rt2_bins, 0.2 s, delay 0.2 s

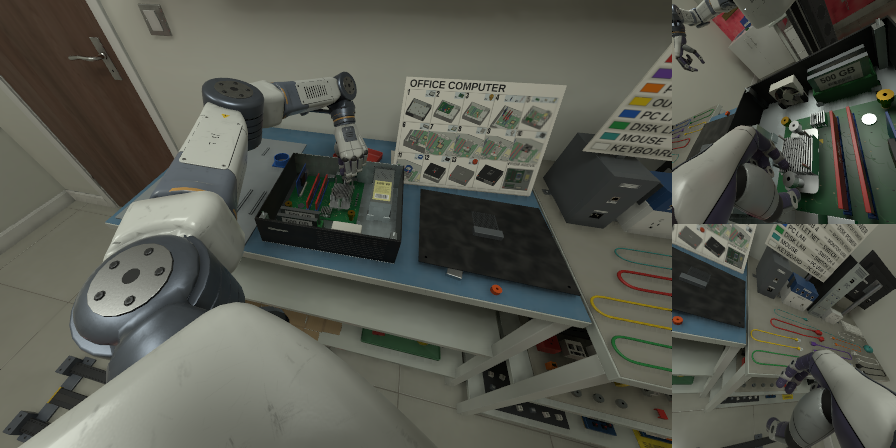R 423 -268 186, 0 0 -100, 100 0 0, 37, tips 15 20 124, 24 73 125, 6 73 125, -10 40 66, -22 39 60. L 536 452 67, 0 -1 -100, 45 89 -1, 15, tips 15 -26 125, 15 -68 126, 6 -43 74, -10 -40 66, -22 -39 59. Base. Head 45 48. Camera 106 56 507, 47 48 -74, 71 -70 0

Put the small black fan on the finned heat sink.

0 128 128 128 128 128 128 156 128 128 128 128 128 128 128 128 128 128 128 128 128 128 128 128 128 151 128 128 128 216 128 128 128 128 128 128 128 128 128 128 128 128 128 128 128 128 128 128 128 128
